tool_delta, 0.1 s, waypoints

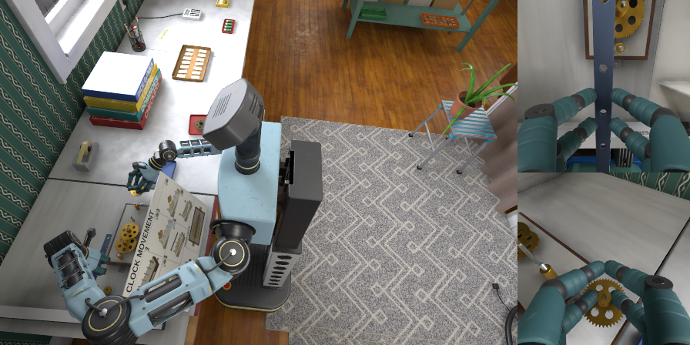R -442 1088 579, -67 58 -47, -57 0 82, 0, tips 18 -5 131, 19 8 131, -19 14 131, -19 -14 131. L -466 1020 241, 0 100 1, 100 0 -8, 12, tips 19 14 131, 19 -15 130, -19 -14 131, -19 14 130. Base. Camera 1166, 6 85 53, 100 -7 0

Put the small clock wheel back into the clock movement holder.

R530491485507500495501t500502499i500496498m500496499r500505498 L500500499500499500488t500485494i499523489m501525487r501476487 B501500500
